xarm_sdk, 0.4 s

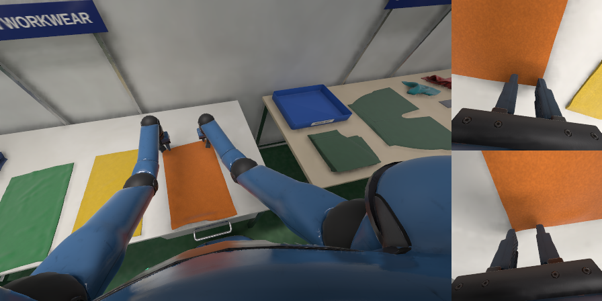R 717 -29 859, 34 4 -94, -11 99 0, 33. L 691 213 856, 9 1 -100, -12 99 0, 30. Base. Head -12 55. Camera 101 -15 1596, 56 -12 -82, -21 -98 0
right.set_servo_cartesian([717.1, -29.4, 858.7, 180.0, 20.0, -173.4])
right.set_gripper_position(295)
left.set_servo_cartesian([690.6, 213.4, 855.7, -180.0, 5.1, -172.9])
left.set_gripper_position(274)
base.move(0.0, 0.0, 0.0)
head.move(-12.1, 55.0)

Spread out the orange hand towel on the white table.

right.set_servo_cartesian([724.5, -29.2, 839.8, 180.0, 20.0, -173.2])
left.set_servo_cartesian([692.8, 215.0, 837.2, -180.0, 5.1, -172.9])
base.move(0.0, 0.1, 0.0)
